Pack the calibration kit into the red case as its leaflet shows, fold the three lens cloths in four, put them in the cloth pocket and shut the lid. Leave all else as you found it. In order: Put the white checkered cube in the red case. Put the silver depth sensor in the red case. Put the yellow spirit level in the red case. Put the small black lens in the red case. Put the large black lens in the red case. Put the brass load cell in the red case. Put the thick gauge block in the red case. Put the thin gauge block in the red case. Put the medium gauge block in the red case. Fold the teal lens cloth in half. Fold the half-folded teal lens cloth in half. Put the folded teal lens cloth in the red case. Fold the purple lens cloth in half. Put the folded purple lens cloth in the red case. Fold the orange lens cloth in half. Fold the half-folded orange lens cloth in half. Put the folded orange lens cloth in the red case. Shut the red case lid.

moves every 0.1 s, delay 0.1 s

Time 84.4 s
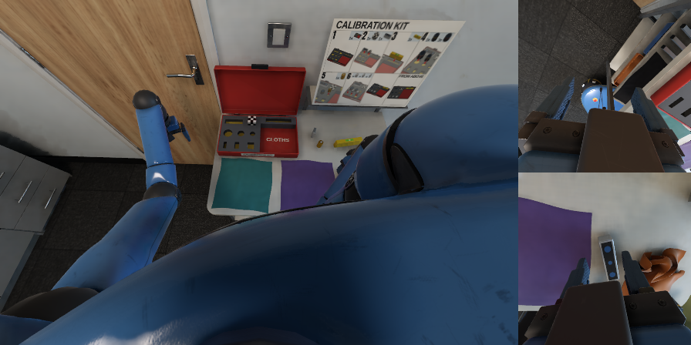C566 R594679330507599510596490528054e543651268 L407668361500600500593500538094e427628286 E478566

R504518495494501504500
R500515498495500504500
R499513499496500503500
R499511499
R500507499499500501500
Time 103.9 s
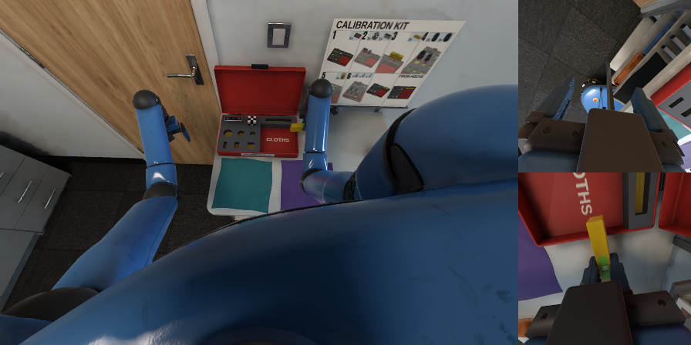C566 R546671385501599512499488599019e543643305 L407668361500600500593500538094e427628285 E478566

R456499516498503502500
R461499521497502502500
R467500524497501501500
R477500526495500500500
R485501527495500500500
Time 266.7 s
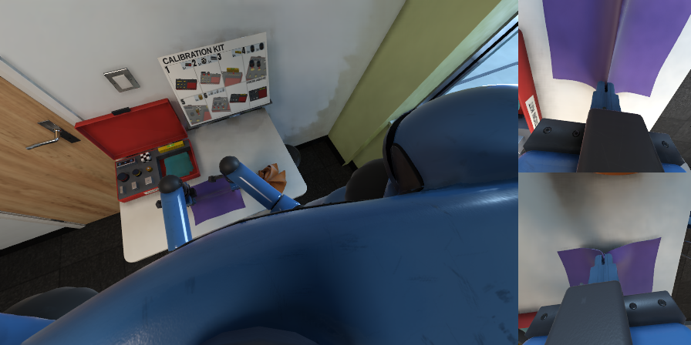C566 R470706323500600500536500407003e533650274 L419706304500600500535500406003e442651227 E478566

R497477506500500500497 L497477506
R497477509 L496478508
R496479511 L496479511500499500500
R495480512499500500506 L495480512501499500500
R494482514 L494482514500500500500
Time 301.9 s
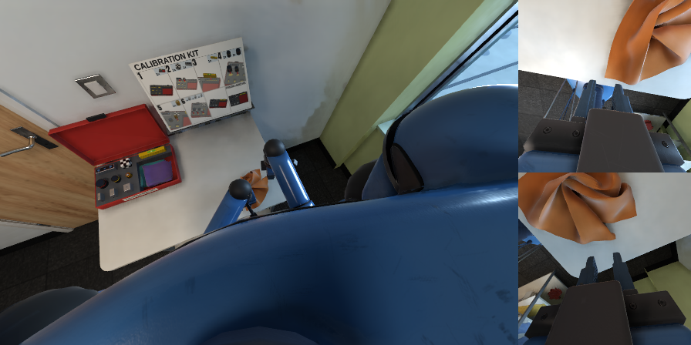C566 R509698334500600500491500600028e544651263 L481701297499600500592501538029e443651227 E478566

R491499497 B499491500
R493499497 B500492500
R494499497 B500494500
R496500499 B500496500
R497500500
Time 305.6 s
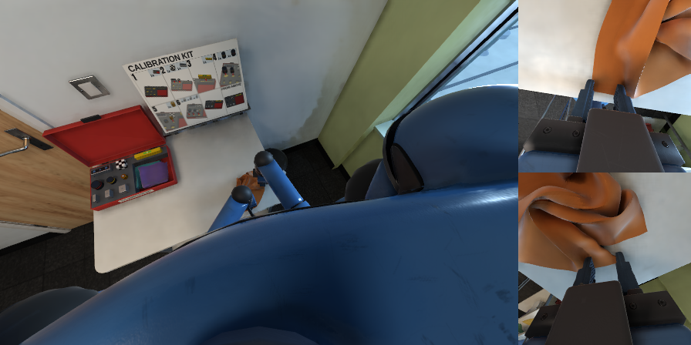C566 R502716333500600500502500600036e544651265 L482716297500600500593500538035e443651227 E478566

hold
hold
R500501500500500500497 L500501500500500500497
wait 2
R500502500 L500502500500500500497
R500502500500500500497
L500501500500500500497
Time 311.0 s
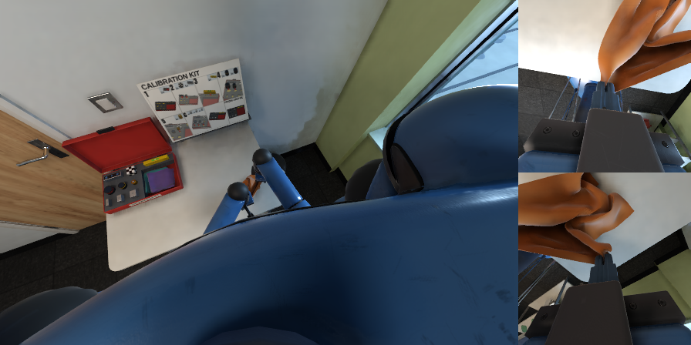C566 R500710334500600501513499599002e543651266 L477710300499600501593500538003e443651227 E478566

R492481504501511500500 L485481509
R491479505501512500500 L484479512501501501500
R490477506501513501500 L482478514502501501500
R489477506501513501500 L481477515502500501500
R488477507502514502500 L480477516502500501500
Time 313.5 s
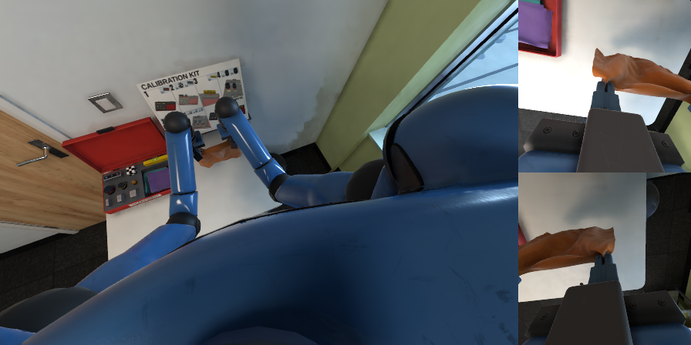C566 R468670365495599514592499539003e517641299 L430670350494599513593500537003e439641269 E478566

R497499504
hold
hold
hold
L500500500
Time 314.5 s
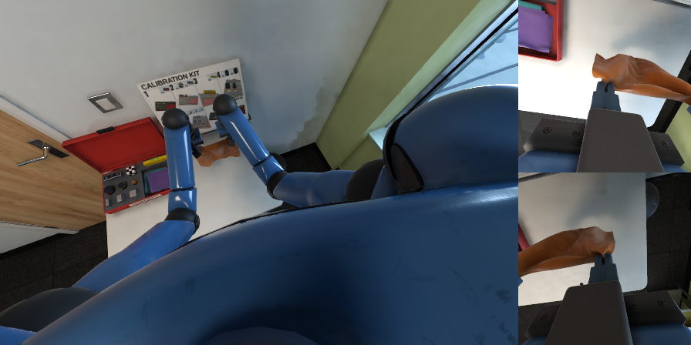C566 R466669366495599514593499538003e516640300 L429670351494599513593501537003e439640270 E478566

hold
hold
hold
hold
hold
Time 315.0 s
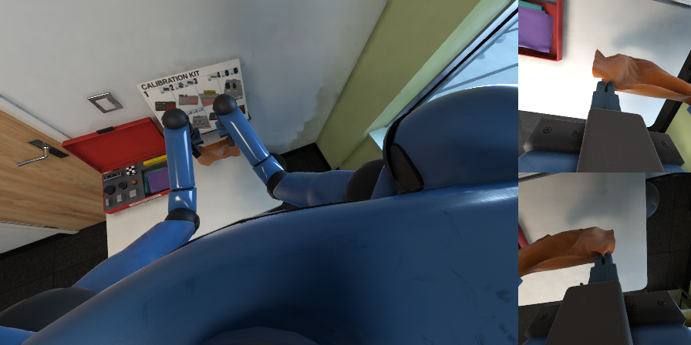C566 R466669366495599514593499538003e516640300 L429669351494599513593501537003e439640270 E478566

hold
hold
hold
hold
hold
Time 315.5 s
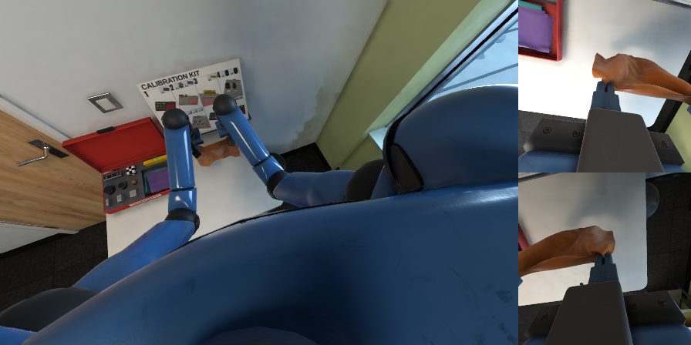C566 R466669366495599514593499538003e516640300 L429669351494599513593501537003e439640270 E478566

hold
hold
hold
hold
hold
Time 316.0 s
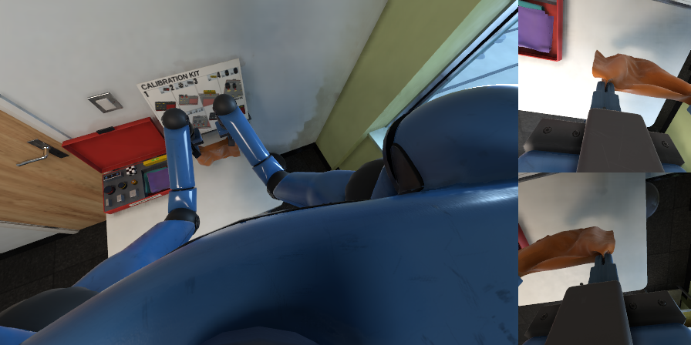C566 R466669366495599514593499538003e516640300 L429669351494599513593501537003e439640270 E478566

hold
hold
hold
R500500499499500500500
R500503499 L500503500
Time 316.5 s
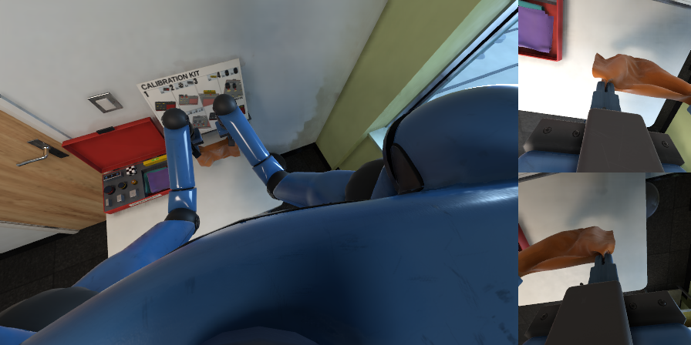C566 R466669366495599514593499538003e516640300 L429669351494599513593501537003e439640270 E478566

R500506500 L500506499499500499500
R501509499499500500500 L501509499
R501511498498500499500 L501510499499500500500
R501512498 L501512497498500500500
R501513497499500499500 L501513497498500499500
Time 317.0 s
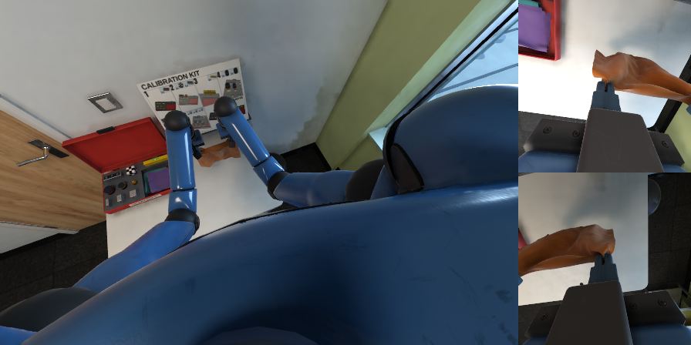C566 R467674366496599511593500538003e516641300 L429674351495599511593501537003e439640269 E478566

R502514496498500499500 L501514496498500499500
R502514495497500499500 L502514495498500499500
R502514494 L502514494498500499500
R503513493498500499500 L503513493497500499500
R505512489497500499500 L505512489497500499500
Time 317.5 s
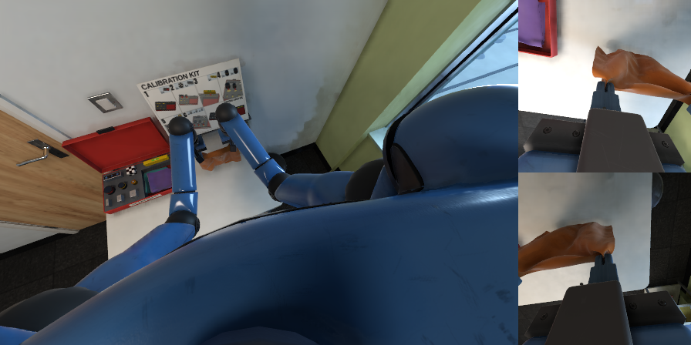C566 R468682363498600507593499538003e518642298 L430682348497600506593501537003e439641267 E478566

R506511485497500499500 L506511485498500499500
R508511480497500499500 L508511480498500499500
R510510476 L510510476497500499500
R510511475498500499500 L510511474497500499500
R510511475497500499500 L510511475498500499500
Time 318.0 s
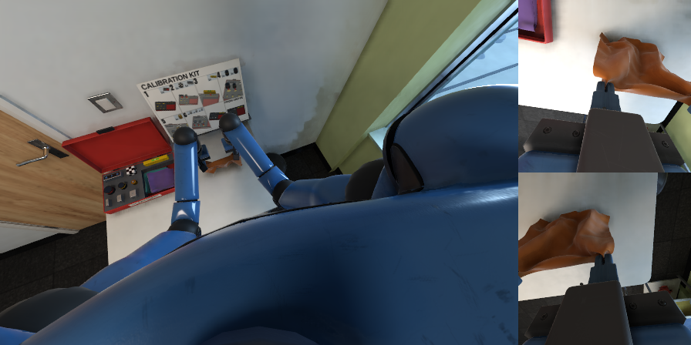C566 R472688353499600503593500538003e523646290 L434688338499600502593501537003e441645258 E478566

R509512477 L509512477499500499500
R509513479 L508512479
R509512479 L508512479
R509512479 L509512479
R508513479 L509513479
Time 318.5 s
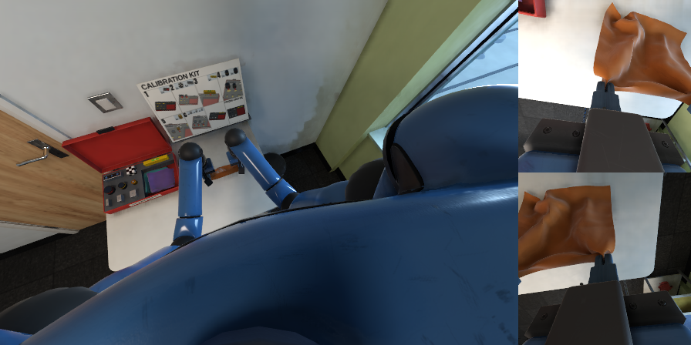C566 R477695341500600500593500538003e530649281 L439695326500600500593500537003e442649246 E478566

R508513479 L508513479
R508513480 L508513479
R508514480 L508514480
R508514481 L507514481
R508515481 L507515481
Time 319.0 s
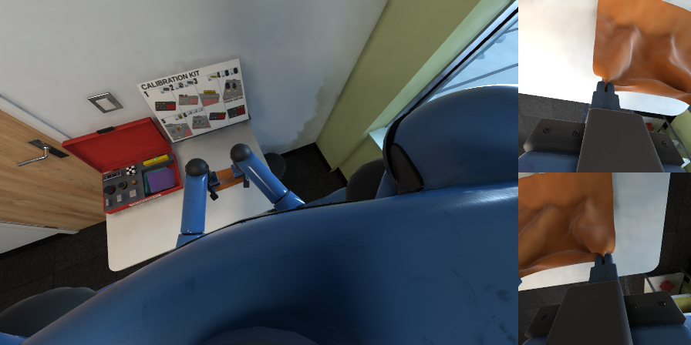C566 R481703330500600500593500538003e538651272 L443703315499600500593500537003e443651234 E478566

R508516482 L508516482
R508517482 L507517482
R507517482 L507517482
R507518483 L507518482
R507519484 L506519483
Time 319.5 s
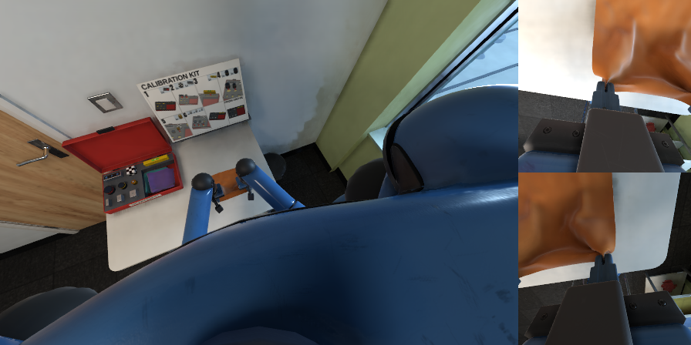C566 R486712320500600500593500538003e545651265 L447712305499600500593500537003e442651224 E478566

R506519484 L506519484
R506518485 L506517486
R506517487 L505517487
R505516489 L505516488
R504515489 L505515489
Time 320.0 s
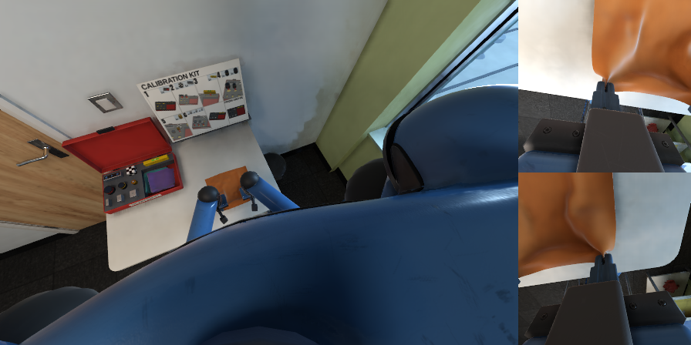C566 R489722312500600500593500538003e550651261 L451722297500600500593500537003e442651218 E478566

R503514490 L504514491
R503513492 L503513492
R503512493 L502512492
R503511493 L502511493
R503510494 L502510494
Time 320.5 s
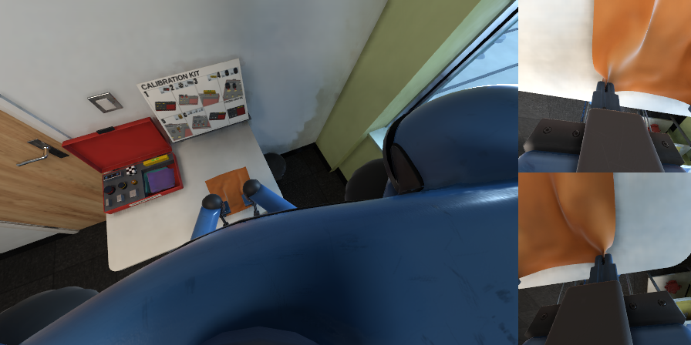C566 R491730307500600500593500538003e552650260 L452730292500600500593500537003e441650215 E478566

R502509496 L502508495
R501507497 L502507497
R501505497 L502506497
R501503498
hold
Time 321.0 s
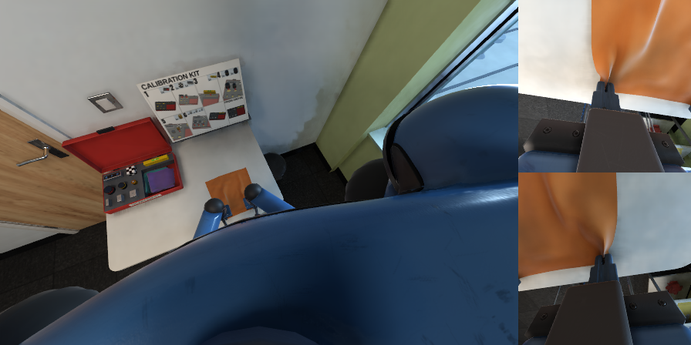C566 R492734305500600500593500538003e552650259 L453734289500600500593500537003e441650215 E478566

L500500500
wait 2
L500500500
R500500500
R500501500 L500501500
hold
L500501500
L500501500
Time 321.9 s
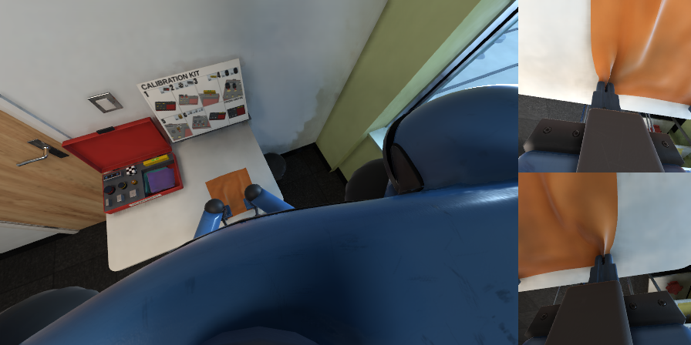C566 R492734305500600500593500538003e552650259 L453734290500600500593500537003e441650215 E478566

L500501500
hold
hold
R501500500500500500533 L499500500500500500533
R503500501 L497500498
R506500502 L494500497
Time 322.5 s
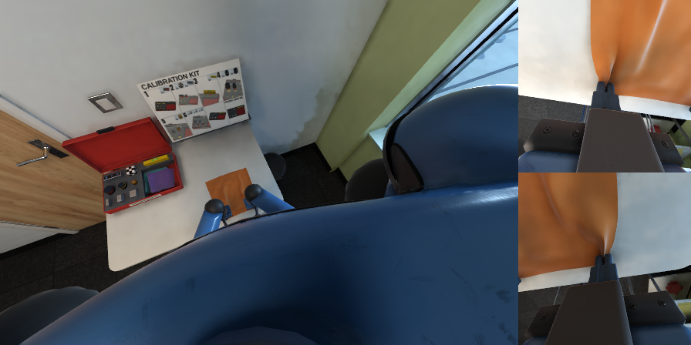C566 R492734305500600500593500538003e552650259 L453735290500600500593500537003e441650215 E478566

R507499503 L493499497
R507499503 L493499497
R505500502 L495500498
R503501501 L497500499
R502500500
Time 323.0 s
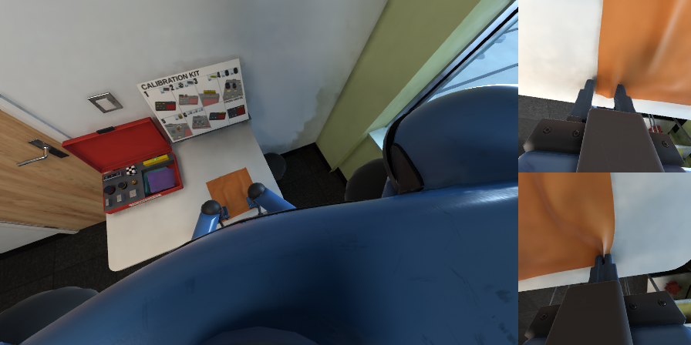C566 R495734306500600500593500538003e553650258 L450735288500600500593500537036e441650213 E478566

hold
hold
hold
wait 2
R500497500500500500509 L500497500500500500509
R500493500 L500493500
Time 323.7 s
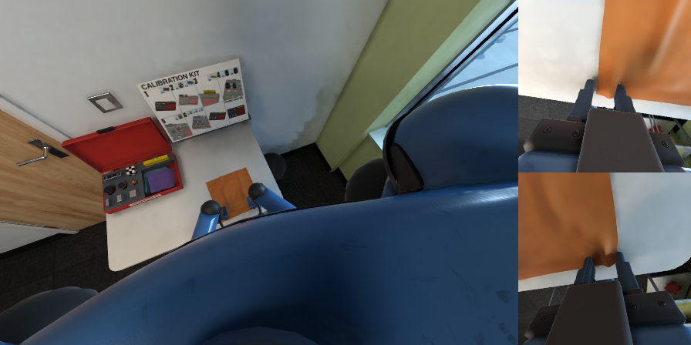C566 R496734306500600500593500538036e554650258 L450734288500600500593500537036e441650213 E478566

R500490500 L500490499
R500488500 L500488499
R500486500 L500486501
R499484501 L499485502
R499485504500498500500 L498485503499502500500
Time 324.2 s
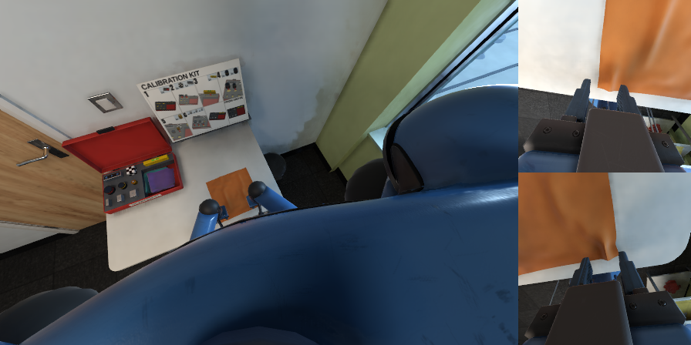C566 R495728306500600500593500538045e555650257 L450728288500600500593500537045e441650211 E478566

R498487506500495500500 L497487505500506500500
R498491507500490500500 L497490507500511500500
R497494508500485500500 L496494507500515500500
R497496509500483499500 L495496509500517500500
R497497511500482500500 L495497510500517500500
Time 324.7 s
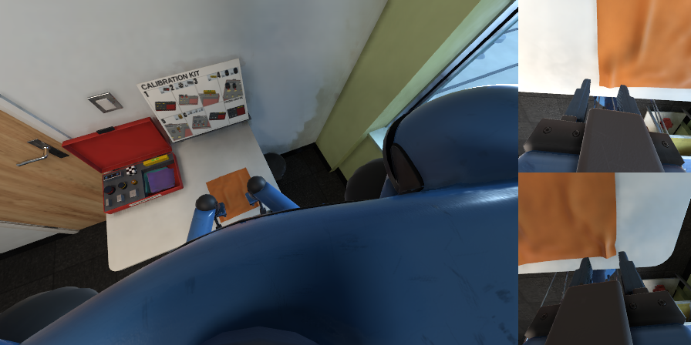C566 R494722310500600500584500554045e553650258 L448723291500600500598500519045e442650213 E478566

R497497512500482500500 L495497511500518500500
R496497512500482500500 L494496511500518500500
R496497512500482500500 L494497510499518500500
R497498511500482500500 L495498510500518500500
R497498511500482500500 L495498511500518500500
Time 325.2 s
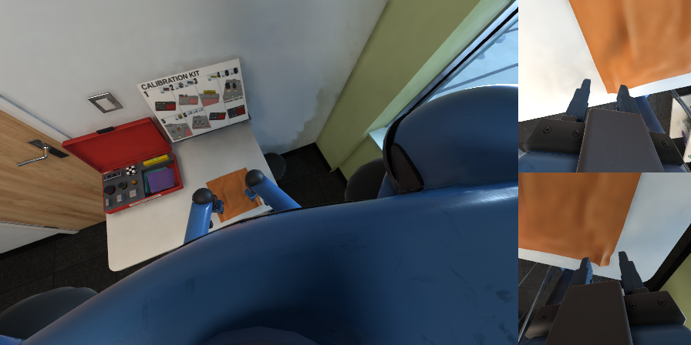C566 R492721317500600500561500580045e548651261 L445721297500600499599500484045e442651219 E478566

R497498511500482500500 L495498511500518500500
R496499511500482500500 L495499511500518500500
R496500511500482499500 L495499510500518500500
R496500511500482499500 L495500510500518500500
R496500511500482500500 L495500510500518500500
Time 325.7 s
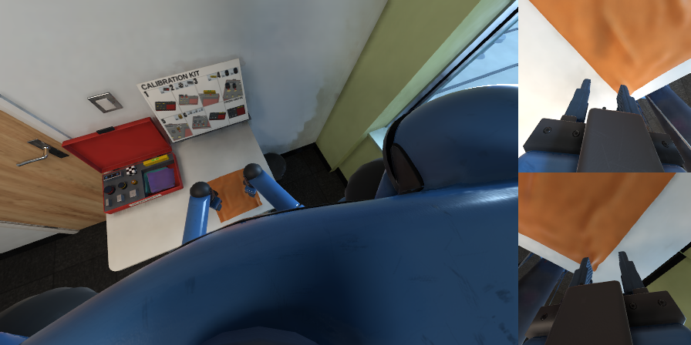C566 R490721323500600500529500596045e544651266 L442720303500600500587500451045e443651225 E478566

R497500509500482500500 L496500509500518500500
R496500510500482500500 L496501510500518501500
R496501509500483500500 L496501509500517501500
R497502509500484500500 L496501509500516500500
R497502508500485500500 L497501508500515500500
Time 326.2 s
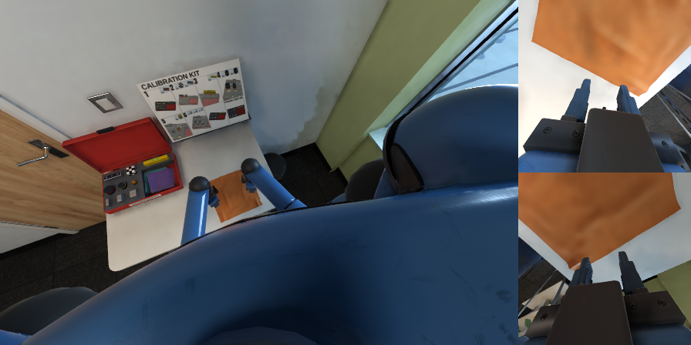C566 R488721328500600500496500600045e540651270 L440721308500600499566500425045e442651230 E478566

R497501507501486500500 L497501507500514500500
R497500507501488500500 L497501506500512500500
R497501506500489500500 L498501506501511500500
R498501505500491500500 L499501505501509500500
R499501504500492500500 L498501504500508500500
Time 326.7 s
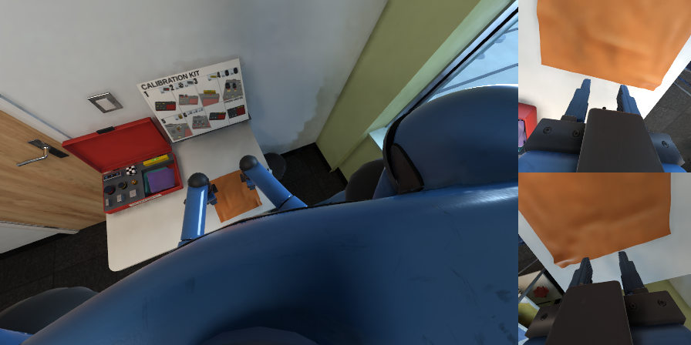C566 R487722332500600500471500596045e538651272 L438722312500600500546500411045e442651234 E478566

R499500503500493500500 L498500504500507500500
R499500503500495500500 L499500503500505500500
hold
L500500500500501500500
hold
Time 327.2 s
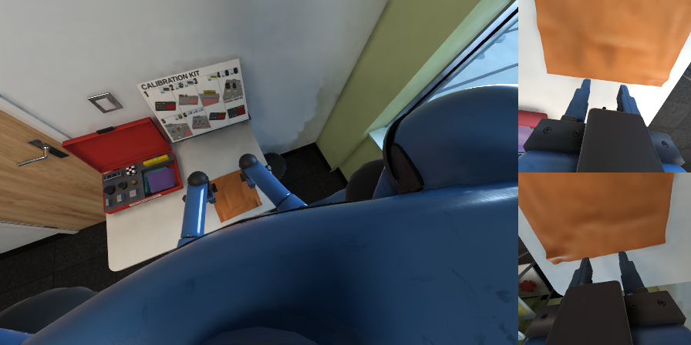C566 R486722333500600500463500593045e537651273 L438722314500600500537500407045e442651235 E478566

hold
R500504500 L501504500
R499509500500499500500 L502509500
R499513500 L503513500500499500500
R499516500 L503516501
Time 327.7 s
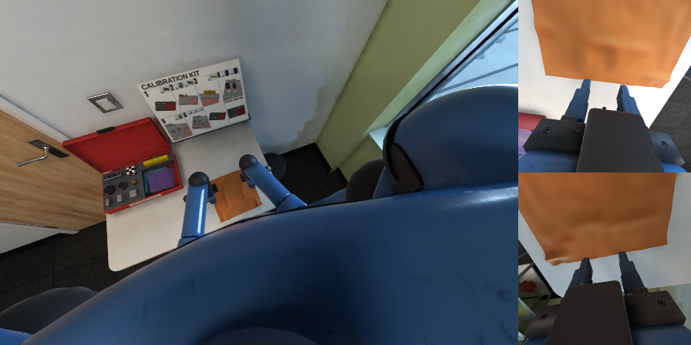C566 R486725333501600500462500593045e536651274 L438725314500600500537500407045e442651236 E478566

R500518499500499501500 L504518501500499500500
R500517499 L504517500
R499514500 L503513500
R499510500 L502510501
hold
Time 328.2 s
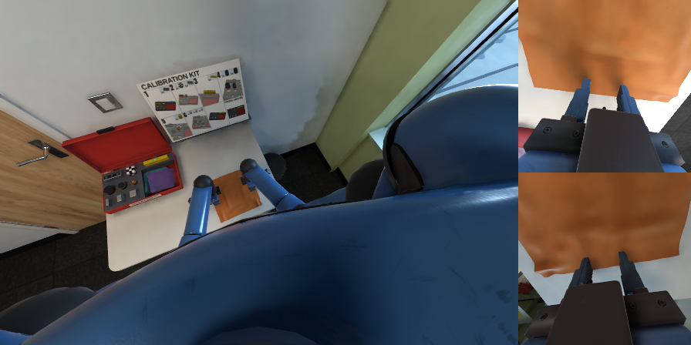C566 R486734333500600500461500592045e535650276 L440734314500600500538500408045e442650239 E478566

R500501500
L500500499
hold
hold
R500501500 L500501500
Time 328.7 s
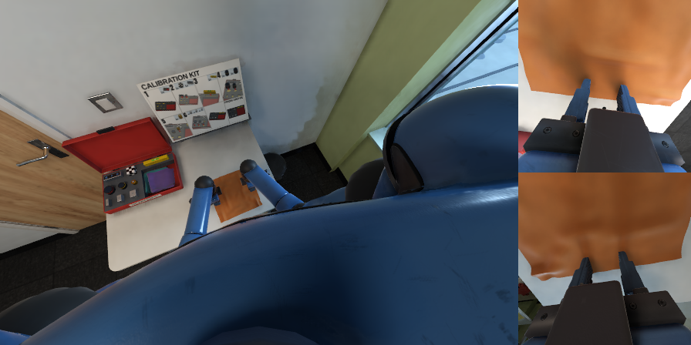C566 R486735333500600500461500592045e535650276 L440735314500600500538500408045e442650239 E478566

R500502500
R500502500 L500501500
R500502500 L500501500
L500501500
L500501500
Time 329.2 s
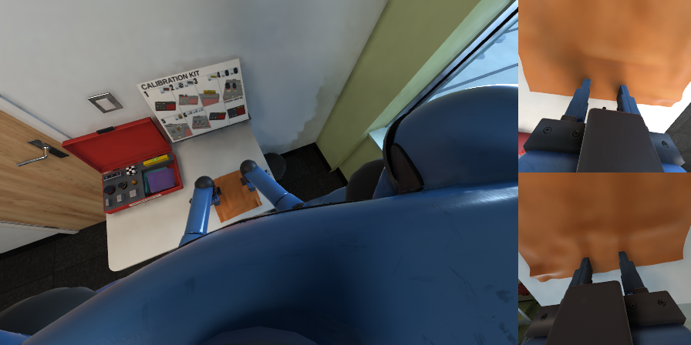C566 R486735333500600500461500592045e535650276 L440735314500600500538500408045e442650239 E478566

R500502500 L500501500
L500502500
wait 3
R500501500500500500497 L500502500500499500497
hold
R500502500
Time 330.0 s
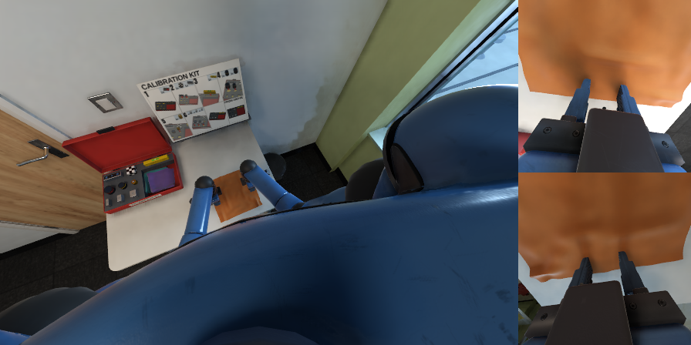C566 R486735334500600500461500592045e534650276 L440735315499600500539500408045e442650239 E478566

L500502500500500500497
hold
R501502500500500500497 L500502500500501499497
hold
R500502500500500500497 L500502500500500500497
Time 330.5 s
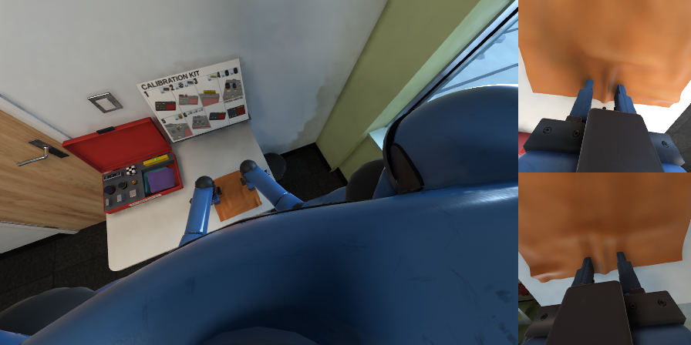C566 R486736334500600500461500592039e534650276 L440735315500600500539500408036e442650239 E478566

hold
R500502500500499500497 L500502499500500500497
hold
R500501500500500500497 L500503500500500500497
hold
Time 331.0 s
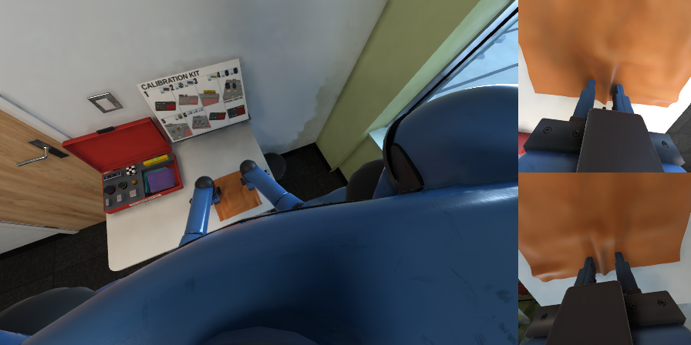C566 R485735334500600500461500592031e534650276 L440735315500600500539500408028e442650239 E478566

R500502500500500500497 L500502499500500500497
hold
R501502500500500500497 L500503500500500500497
hold
R500502500500500500497 L500503500499500500497
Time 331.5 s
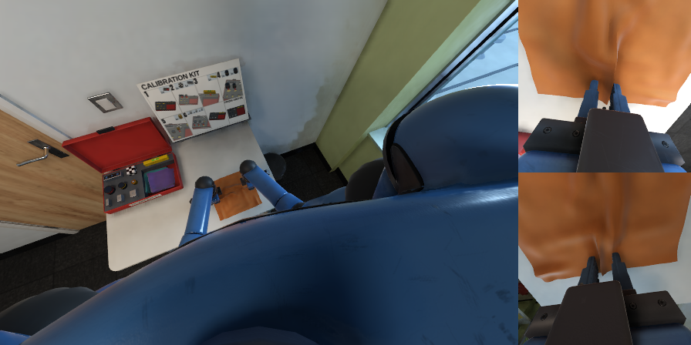C566 R486736334500600500461500592025e534650276 L440735315499600500539500408022e442650239 E478566

hold
R500502500500500500497 L499503500500500499497
hold
R500502500499500500497 L500503499500500500497
hold
